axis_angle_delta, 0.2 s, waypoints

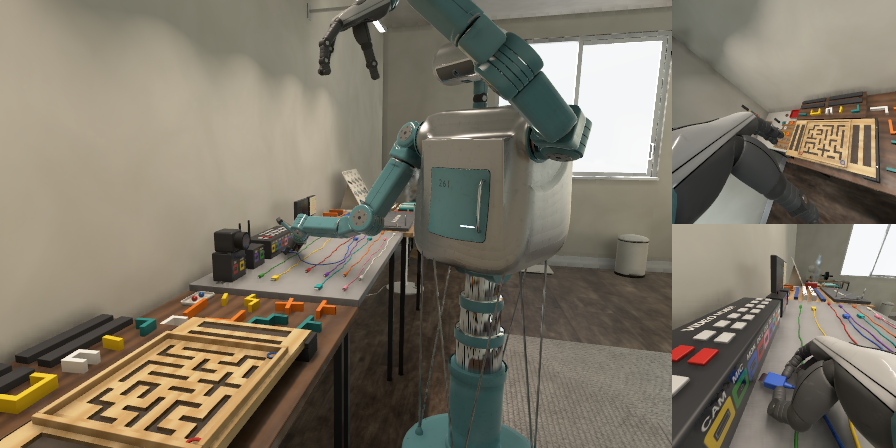R 247 -752 5, 28 -55 -79, -88 -48 2, 6, tips 18 32 107, 19 61 108, 7 45 63. L 559 99 574, 0 0 -100, -100 0 0, 96, tips 15 12 123, 21 -106 124, 4 -106 125. Base. Camera 1066 794 436, -55 -81 -18, -83 56 0

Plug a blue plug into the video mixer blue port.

right position: 0.1 -0.1 -0.4; rotation: -0.09 -0.01 1.00 4.2; gripper: 0.0; thumb: 0.3 2.3 -1.4; index: 0.4 -2.1 -1.4; middle: 0.0 0.0 0.0
left position: 0.0 0.0 0.0
